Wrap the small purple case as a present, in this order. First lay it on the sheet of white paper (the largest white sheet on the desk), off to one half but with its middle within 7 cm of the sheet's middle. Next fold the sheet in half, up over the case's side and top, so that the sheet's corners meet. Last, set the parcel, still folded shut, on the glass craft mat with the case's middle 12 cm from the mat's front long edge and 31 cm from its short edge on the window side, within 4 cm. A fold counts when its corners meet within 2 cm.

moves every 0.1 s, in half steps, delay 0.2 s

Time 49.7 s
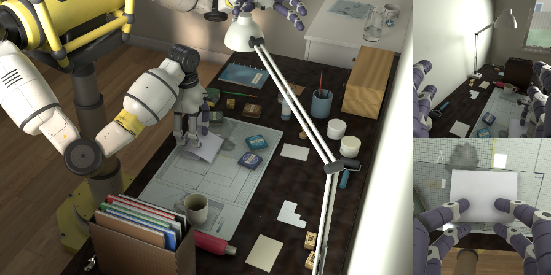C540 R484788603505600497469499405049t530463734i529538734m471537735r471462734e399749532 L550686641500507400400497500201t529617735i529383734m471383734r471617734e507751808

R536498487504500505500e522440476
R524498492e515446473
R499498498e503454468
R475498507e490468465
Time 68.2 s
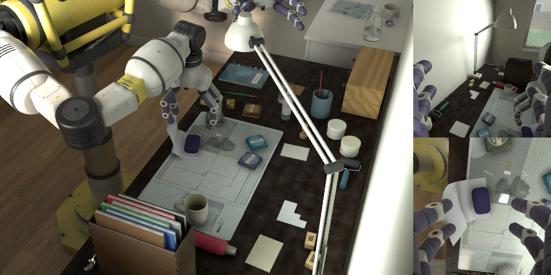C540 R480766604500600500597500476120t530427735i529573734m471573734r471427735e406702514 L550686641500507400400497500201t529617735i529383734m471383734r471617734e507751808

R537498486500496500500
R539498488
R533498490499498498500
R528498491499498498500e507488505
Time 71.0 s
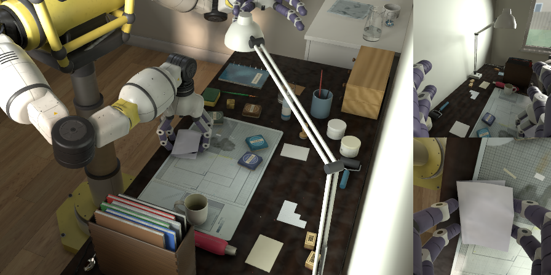C540 R474796604501600500599499487086t530444734i529556734m471556734r471444734e399718512 L550686641500507400400497500201t529617735i529383734m471383734r471617734e507751808

R502500499500502500500t500528494i500462490m500462490r500541489
R508498497t500518497i500479495m500481496r500536491
R516498495499502498500t500514498i500488499m500494500r500526494
R519498492499502498500t500509499i500495500m500500502r500518497
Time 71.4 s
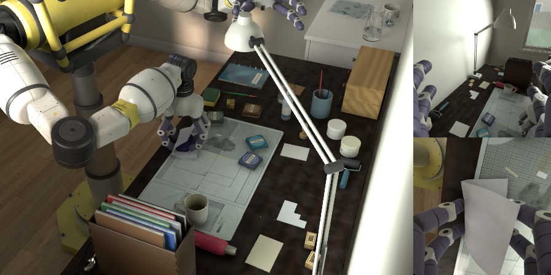C540 R473796604500600500599500484052t530457733i529535731m471531730r471452734e399718512 L550686641500507400400497500201t529617735i529383734m471383734r471617734e507751808

R523500490499504498500t499504500i500502502m500507503r500510499
R524500489499504496500t499500501i500508502m500512503r500505499
R523500487499504496500r500507499
R520502490i500504501
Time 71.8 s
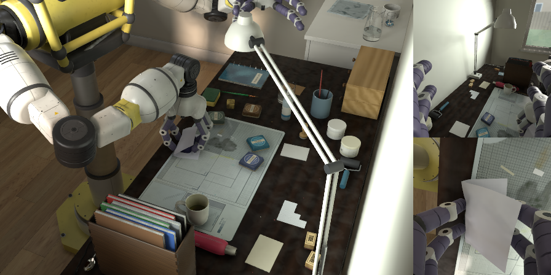C540 R476796603500600500598500480055t529458734i529539734m471537733r471447736e400718513 L550686641500507400400497500201t529617735i529383734m471383734r471617734e507751808

R514502492498500497500m500502501
hold
hold
hold
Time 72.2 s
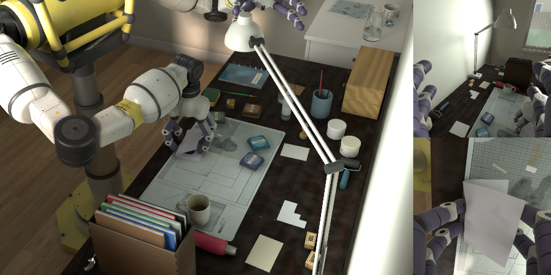C540 R478796602500600500598500478060t529457734i529543734m471544734r471442736e400718513 L550686641500507400400497500201t529617735i529383734m471383734r471617734e507751808

hold
hold
hold
hold
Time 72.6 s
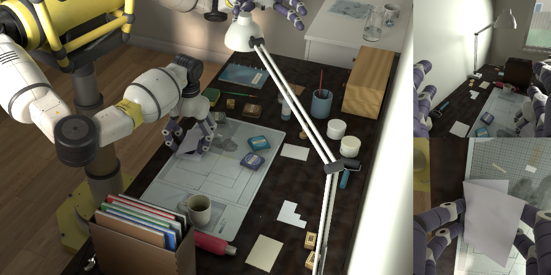C540 R478796602500600499598500478060t529457734i529543734m471543735r471443736e400718513 L550686641500507400400497500201t529617735i529383734m471383734r471617734e507751808

hold
hold
hold
hold
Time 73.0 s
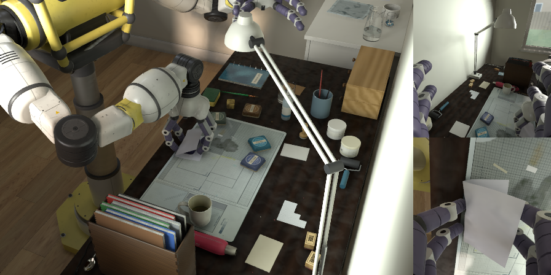C540 R478796601500600499598499478060t529457734i529543734m471543735r471445736e400718513 L550686641500507400400497500201t529617735i529383734m471383734r471617734e507751808

hold
hold
hold
hold
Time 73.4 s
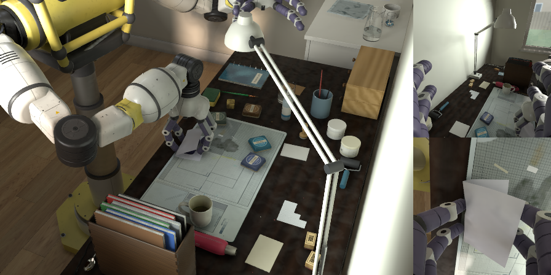C540 R478796601501600499598499478060t529457734i529543734m471543735r471446736e400718513 L550686641500507400400497500201t529617735i529383734m471383734r471617734e507751808

hold
hold
hold
hold
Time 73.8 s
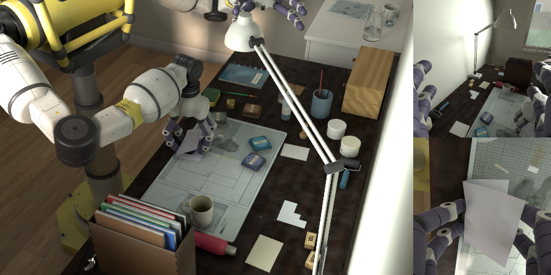C540 R478796601501600499598499478060t529457734i529543734m471543735r471447736e400718513 L550686641500507400400497500201t529617735i529383734m471383734r471617734e507751808

hold
hold
hold
hold
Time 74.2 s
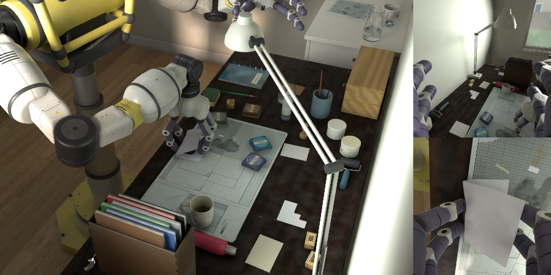C540 R478796601501600499598499478060t529457734i529543734m471543735r471448736e400718513 L550686641500507400400497500201t529617735i529383734m471383734r471617734e507751808

hold
hold
hold
hold
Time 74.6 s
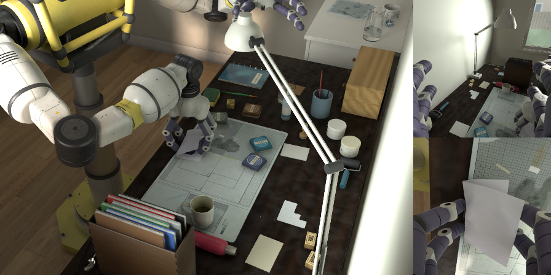C540 R478796601501600499598499479060t529457734i529543734m471543735r471448736e400718513 L550686641500507400400497500201t529617735i529383734m471383734r471617734e507751808

hold
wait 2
Rt500497500i500502500m500502500r500505499
Rt500489500i500511500m500511500r500497499
Rt500481500i500519500m500519500r500488499
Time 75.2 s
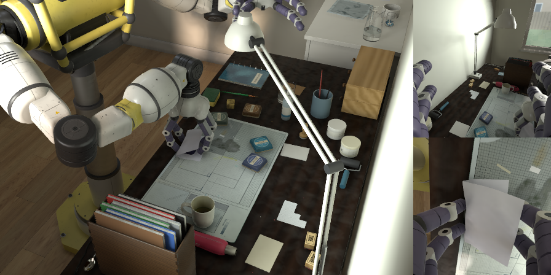C540 R478796601501600499598499479060t529457734i529543734m471544735r471449735e400718513 L550686641500507400400497500201t529617735i529383734m471383734r471617734e507751808

Rt500482500i500519500m500518500r500486499
Ri500516500m500512500r500489500
hold
Ri500502500
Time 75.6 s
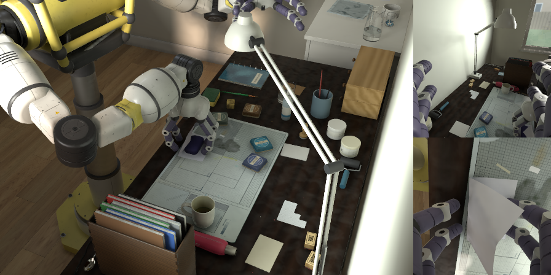C540 R479796601501600499598498479101t529436734i529563735m471563735r471437734e400718513 L550686641500507400400497500201t529617735i529383734m471383734r471617734e507751808

hold
Ri500498500
R500498500
hold
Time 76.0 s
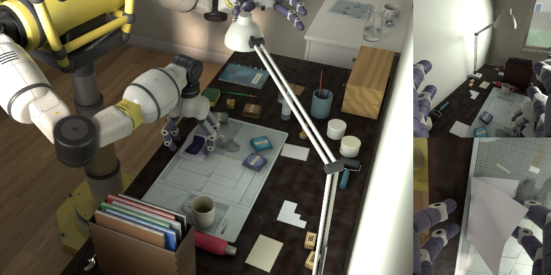C540 R479796601502600499598498479105t529435734i529566735m471564735r471435735e400718513 L550686641500507400400497500201t529617735i529383734m471383734r471617734e507751808

R500496500
hold
hold
R500498500
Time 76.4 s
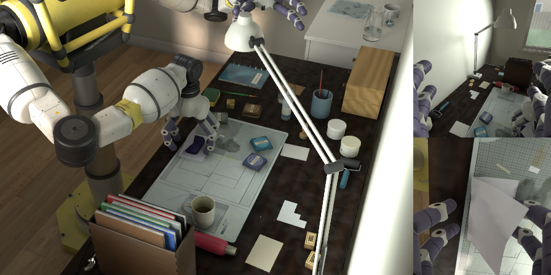C540 R479795601502600499598498479104t529435734i529565734m471565735r471435735e400717513 L550686641500507400400497500201t529617735i529383734m471383734r471617734e507751808

hold
R500496500
hold
R500498500
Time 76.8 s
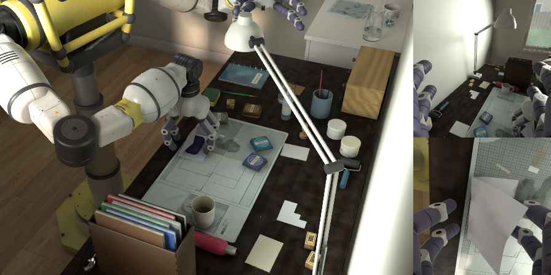C540 R479795601502600499598498479104t529435734i529565734m471565735r471435735e400717513 L550686641500507400400497500201t529617735i529383734m471383734r471617734e507751808

hold
hold
R512486496500502500500
R524472492m500499500r500501500e512476503
R531456491500504500500t500507499i500490499m500489499r500511499
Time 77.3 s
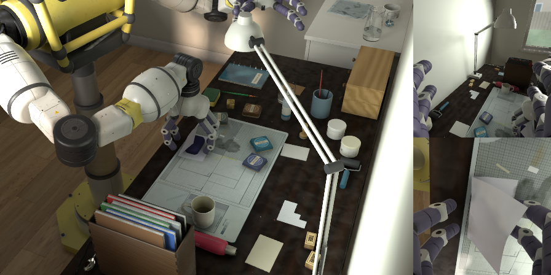C540 R479794601502600499598498479104t529435734i529565734m471565735r471435735e400717513 L550686641500507400400497500201t529617735i529383734m471383734r471617734e507751808

R526448495500506497500t500505500i500495500m500495500r500505500
R522436496499508496500t500512500i500488500m500488500r500512500
R516430498499508496500t500511501i500488501m500488501r500512501
R507428502499508496500t500511500i500488500m500488500r500512500
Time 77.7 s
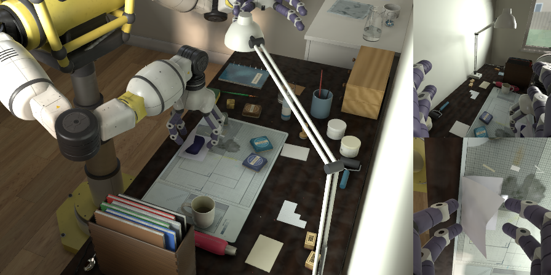C540 R485783599503600499597497475090t529442734i529558734m471557734r471443734e403710513 L550686641500507400400497500201t529617735i529383734m471383734r471617734e507751808

R495434507498508494500t500505500i500493499m500493499r500507499
R473450514497508492500t500516497i500478495m500478495r500522495
R452472520496508495500t500504499i500494499m500494499r500506499e493482488
R440490521498506497500t500513497i500481496m500482496r500518496
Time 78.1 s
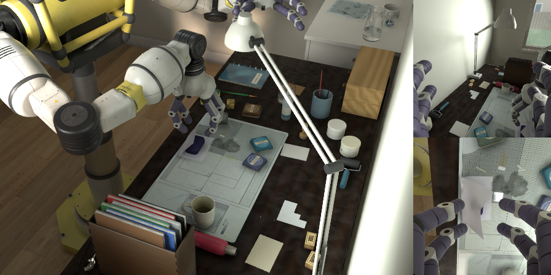C540 R484770600507600498595492469061t529456734i529542733m471541733r471459733e404705512 L550686641500507400400497500201t529617735i529383734m471383734r471617734e507751808

R442500520498504497500t500494502i500510503m500511503r500489503
R445514517499504498500
R455526514500504500500r500487503
R481538508
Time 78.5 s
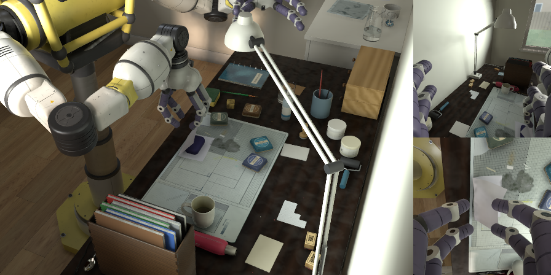C540 R471770605512599496593487465060t529456734i529542734m471542734r471458735e401705509 L550686641500507400400497500201t529617735i529383734m471383734r471617734e507751808

R504544499
R522538493502500506500
R528530491502500506500
R531526488502500506500
